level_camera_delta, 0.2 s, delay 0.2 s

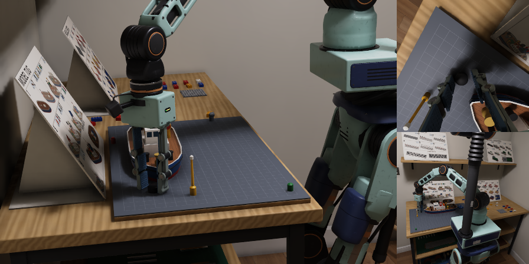R -112 464 1264, 0 100 0, -85 0 53, 38. Base. Camera 1321, -1 28 96, 100 4 0

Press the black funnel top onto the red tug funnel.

R500500500500500500462 B500500500
